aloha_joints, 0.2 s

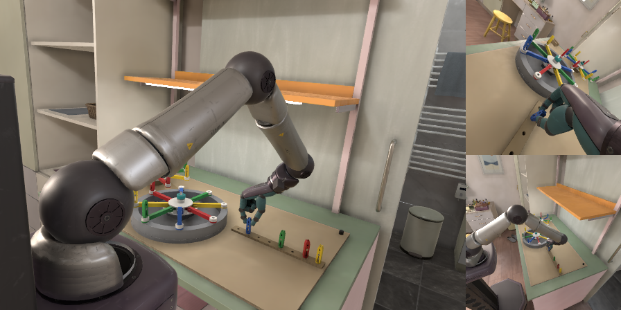R joints 16 59 4 70 37 70 -128, 591 -12 57, -1 6 -100, -9 99 6, 0, tips 15 35 124, 17 58 125, 7 43 71, -10 41 63, -21 39 57. Torso joints 725. Base. Camera -179 -339 483, 86 45 -26, 48 -87 8
[0.277, 1.033, 0.066, 1.223, 0.645, 1.226, -2.233, 0.00, 0.015, 0.035, 0.124, 0.017, 0.058, 0.125, 0.007, 0.043, 0.071, -0.010, 0.041, 0.063, -0.021, 0.039, 0.057, 0.725, 0.000, 0.000, 0.000]

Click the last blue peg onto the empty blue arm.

[0.274, 0.991, 0.070, 1.243, 0.652, 1.225, -2.208, 0.00, 0.017, 0.052, 0.118, 0.019, 0.042, 0.120, 0.007, 0.043, 0.069, -0.010, 0.041, 0.061, -0.020, 0.040, 0.055, 0.725, 0.000, 0.000, 0.000]
